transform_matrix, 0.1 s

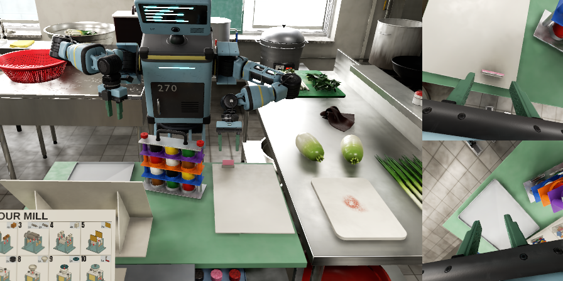R 454 -240 1118, 0 -1 -100, 52 86 -1, 42. L 416 236 939, 48 -1 -87, -1 -100 0, 64. Base. Camera 1811 77 1733, -88 5 -47, 4 100 3
right matrix: -0.855 0.518 -0.003 0.454 0.518 0.855 -0.008 -0.240 -0.001 -0.008 -1.000 1.118; gripper: 0.042
left matrix: 0.875 -0.011 0.485 0.416 -0.009 -1.000 -0.005 0.236 0.485 0.000 -0.875 0.939; gripper: 0.064
base: 0.000 0.000 0.000

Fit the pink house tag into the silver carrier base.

right matrix: -0.855 0.518 -0.004 0.455 0.518 0.855 -0.008 -0.240 -0.001 -0.008 -1.000 1.118
left matrix: 0.875 -0.011 0.484 0.419 -0.009 -1.000 -0.005 0.236 0.484 0.000 -0.875 0.931
